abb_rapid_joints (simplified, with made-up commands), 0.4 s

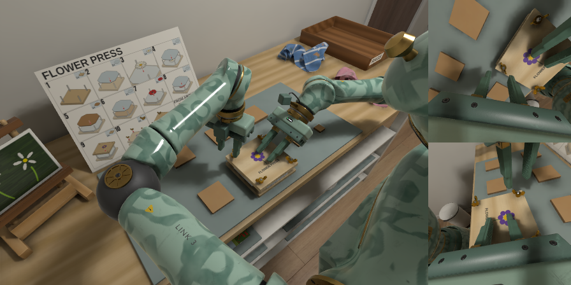R joints 71 54 -64 124 -100 58 -46, 452 -65 64, 4 80 -60, 100 -5 0, 30. L joints 106 14 -84 93 -130 119 -34, 512 17 91, 1 0 -100, -96 -29 -1, 36. Torso joints 184. Base. Camera 173 319 595, 55 -41 -73, -63 -78 -3
T_ROB_R: MoveAbsJ [71.2,53.8,-63.6,124.3,-100.0,58.4,-45.5], v10, fine, tool0;
T_ROB_R: g_MoveTo 30.3;
T_ROB_L: MoveAbsJ [106.4,14.5,-83.5,93.5,-129.9,119.1,-34.3], v10, fine, tool0;
T_ROB_L: g_MoveTo 36.0;
Set_torso [184.3];
Set_base [0.0,0.0,0.0];

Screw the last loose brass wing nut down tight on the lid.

T_ROB_R: MoveAbsJ [71.4,53.5,-64.2,124.2,-100.9,58.7,-45.1], v10, fine, tool0;
T_ROB_L: MoveAbsJ [107.8,18.0,-84.7,101.3,-126.8,117.1,-45.1], v80, fine, tool0;
Set_base [0.1,0.0,0.0];
